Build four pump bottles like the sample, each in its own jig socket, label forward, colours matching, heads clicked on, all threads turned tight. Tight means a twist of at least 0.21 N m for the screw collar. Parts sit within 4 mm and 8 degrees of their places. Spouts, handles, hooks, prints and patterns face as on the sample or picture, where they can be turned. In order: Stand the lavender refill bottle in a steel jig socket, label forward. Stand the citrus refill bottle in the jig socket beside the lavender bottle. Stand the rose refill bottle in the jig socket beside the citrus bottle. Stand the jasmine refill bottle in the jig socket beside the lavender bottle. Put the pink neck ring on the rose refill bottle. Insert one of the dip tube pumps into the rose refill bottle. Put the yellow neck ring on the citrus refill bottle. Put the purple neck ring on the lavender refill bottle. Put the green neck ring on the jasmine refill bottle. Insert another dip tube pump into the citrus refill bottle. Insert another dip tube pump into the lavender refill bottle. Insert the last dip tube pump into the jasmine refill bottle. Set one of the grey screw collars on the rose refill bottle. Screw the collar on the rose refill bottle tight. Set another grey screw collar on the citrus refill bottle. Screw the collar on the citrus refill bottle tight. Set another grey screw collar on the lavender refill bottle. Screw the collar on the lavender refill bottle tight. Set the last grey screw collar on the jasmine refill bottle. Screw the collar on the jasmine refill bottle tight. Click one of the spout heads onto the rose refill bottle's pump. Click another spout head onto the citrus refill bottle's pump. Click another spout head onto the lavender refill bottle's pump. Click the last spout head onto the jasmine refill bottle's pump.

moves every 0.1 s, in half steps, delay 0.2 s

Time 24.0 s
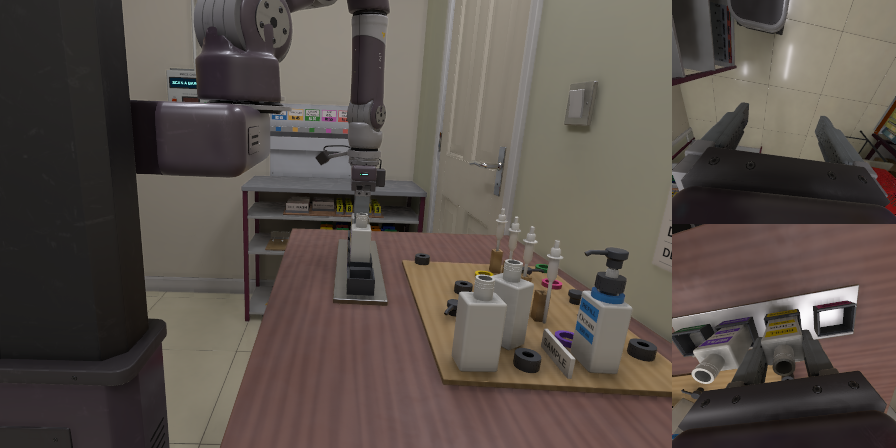C514 R514554468500600499502501600048e508428460 L358509499500600499400500500094e365403450

hold
R499498498500500500516
hold
hold
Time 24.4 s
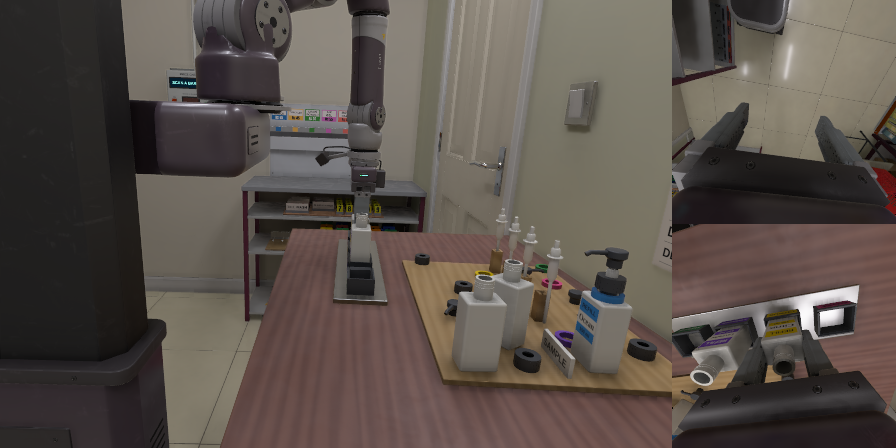C514 R514554468500600500503500600064e508428460 L358509499500600499400500500094e365403450

hold
R499486498
R497466499
R500444496
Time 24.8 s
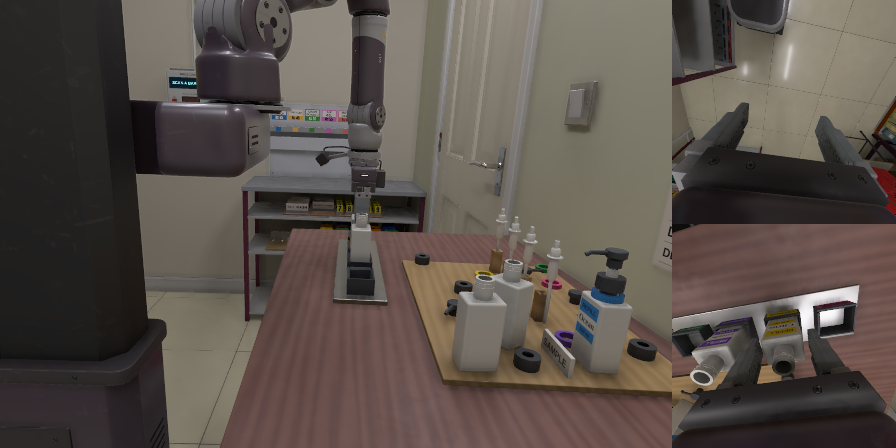C514 R514553468500600499503501600064e508427459 L358509499500600499400500500094e365403450

R504432488500496500500
R515428468500490500500
R531432438500486500500
R548444410500482500500
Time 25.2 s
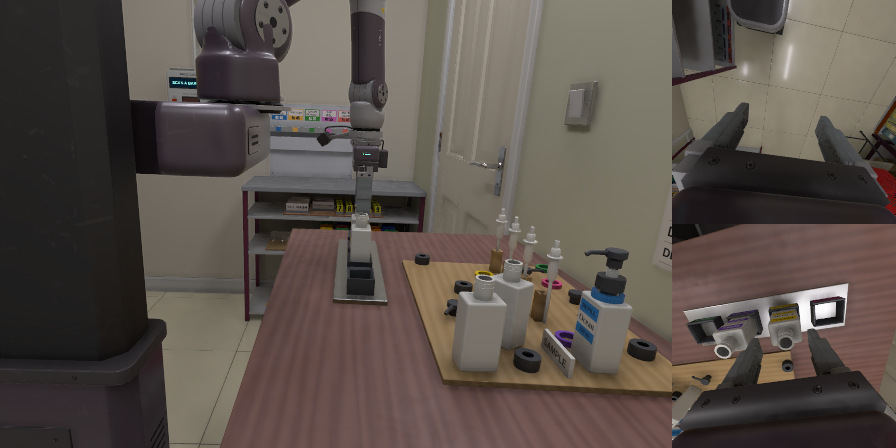C514 R515540466500600500499500600064e505415451 L358509499500600499400500500094e365403450

R556458393498480501500
R560470387498480501500
R561480385498480501500
R561488383497480499500
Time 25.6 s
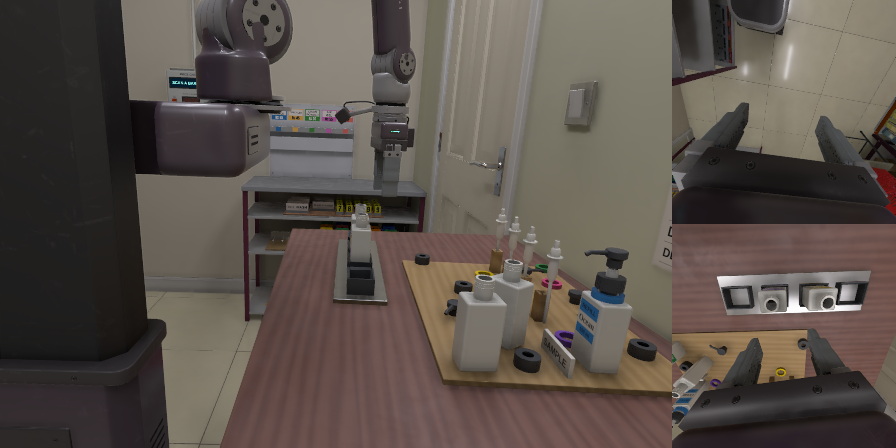C514 R527530445499600501485499599064e510406432 L358509499500600499400500500094e365403450

R561492383497478499500
R560496381497478499500
R560502381499480498500
R562508380497480499500
